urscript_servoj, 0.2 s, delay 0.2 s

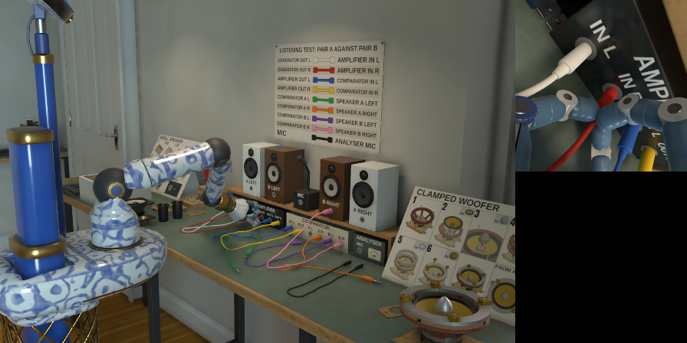R joints 15 73 48 95 28 -54 3, 733 153 30, 87 0 -49, 24 -87 43, 2, tips 0 -11 134, 4 2 128, -10 6 134. Torso joints 528. Base. Camera -595 -1431 642, 63 75 -20, 77 -64 0
servoj([0.2651, 1.2766, 0.8292, 1.6623, 0.4822, -0.9421, 0.0486])
rq_move(252)
set_thumb([0.000, -0.011, 0.134])
set_index([0.004, 0.002, 0.128])
set_middle([-0.010, 0.006, 0.134])
set_torso([0.528])
set_base([0.000, 0.000, 0.0000])

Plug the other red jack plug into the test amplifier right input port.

servoj([0.2649, 1.2790, 0.8276, 1.6569, 0.4714, -0.9455, 0.0547])
rq_move(230)
set_thumb([0.000, 0.010, 0.116])
set_index([-0.015, -0.009, 0.111])
set_middle([0.016, -0.009, 0.107])
set_base([0.000, 0.000, -0.0003])
